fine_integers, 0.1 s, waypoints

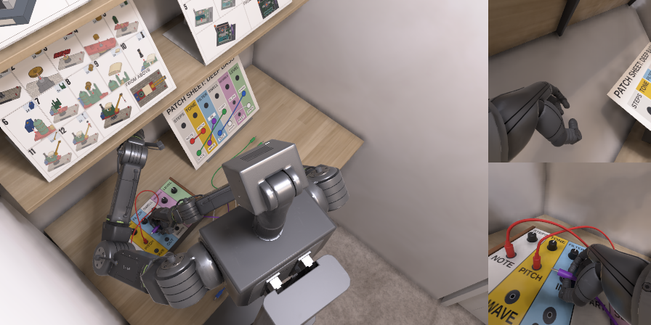R 392 177 856, -13 41 -91, 96 30 0, 5, tips 15 27 91, 15 51 92, 6 37 62, -8 34 55, -18 33 50. L 641 70 1107, 44 -29 -85, -85 16 -50, 12, tips 14 -22 90, 14 -57 91, 5 -36 62, -9 -34 55, -18 -32 50. Base. Camera -154 258 2187, 39 -32 -86, -56 -83 6
39215,17738,85604,-16414,-22247,-3662,453,1481,2670,9055,1507,5081,9179,562,3685,6215,-843,3362,5528,-1757,3272,5004,64067,7024,110695,-17620,22568,-7743,1210,1385,-2195,9015,1440,-5704,9121,508,-3626,6189,-857,-3395,5537,-1791,-3222,4968,0,0,0

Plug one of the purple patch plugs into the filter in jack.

39179,17811,85642,-16342,-22254,-3680,164,1480,2815,9055,1580,4712,9173,561,3685,6219,-846,3365,5502,-1730,3274,5005,63990,7045,110638,-17622,22570,-7740,1289,1448,-2196,9049,1404,-5778,9100,479,-3607,6155,-859,-3396,5546,-1757,-3234,4922,12,85,1
